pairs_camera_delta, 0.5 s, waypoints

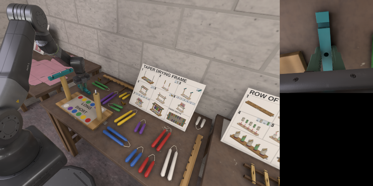R -440 -33 1028, -8 79 61, 63 -43 64, 19. Base. Camera 649, 8 -79 -61

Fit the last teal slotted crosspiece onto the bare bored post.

position x=+92 y=-80 z=-59 rotation rx=-1.5 ry=+15.3 rz=+11.8 grip=-19 | base forward=+0 left=+0 turn_left=+0.0
